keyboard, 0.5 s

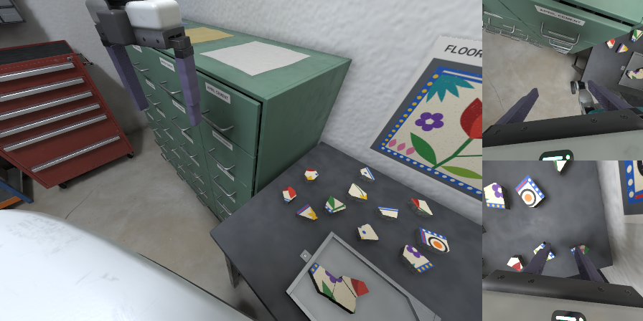R 635 440 78, -1 100 0, 96 1 27, 62. L -150 186 321, 0 100 0, 91 0 -41, 128. Base. Camera 498, 0 72 69, 100 0 0

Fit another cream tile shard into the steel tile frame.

R> d42 f7 e22
